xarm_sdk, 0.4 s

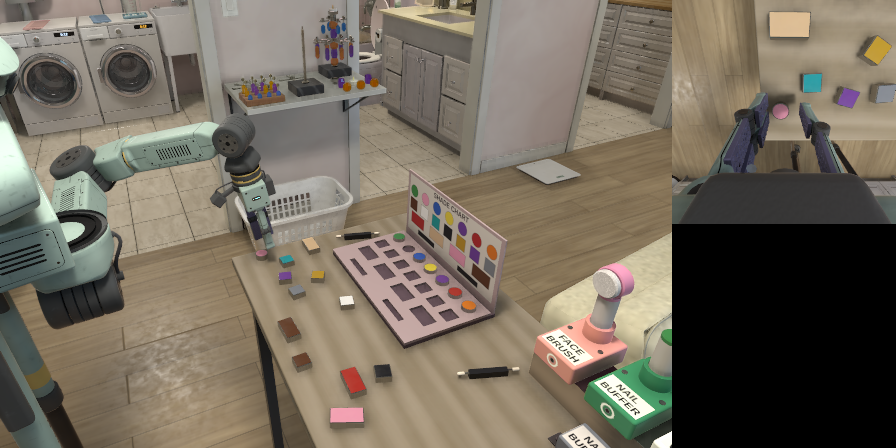R 607 101 901, 15 -3 -99, -22 -97 0, 40. Base. Camera 202 -755 1492, 49 70 -52, 81 -59 -3
arm.set_servo_cartesian([606.7, 101.1, 901.2, -179.9, -8.7, -12.9])
arm.set_gripper_position(281)
base.move(0.0, 0.0, 0.0)

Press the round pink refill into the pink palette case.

arm.set_servo_cartesian([594.0, 108.5, 886.8, -179.9, -8.3, -12.9])
